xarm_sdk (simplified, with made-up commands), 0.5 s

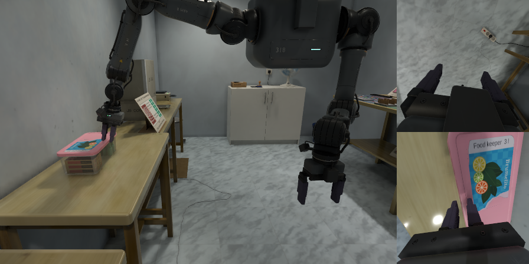R 27 -773 107, 0 -26 -97, 0 -97 26, 22. L 390 -38 14, 0 0 -100, 0 -100 0, 94. Base. Camera 962 -423 408, -96 4 -29, 5 100 -1
right.set_servo_cartesian([26.7, -772.7, 106.9, 165.0, 0.0, 0.0])
right.set_gripper_position(199)
left.set_servo_cartesian([390.5, -37.6, 13.8, 180.0, 0.0, 0.0])
left.set_gripper_position(850)
base.move(0.0, 0.0, 0.0)

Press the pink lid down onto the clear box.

right.set_servo_cartesian([27.2, -776.1, 101.8, 165.0, 0.0, 0.0])
right.set_gripper_position(0)
left.set_servo_cartesian([390.4, -37.7, 13.8, 180.0, 0.0, 0.0])
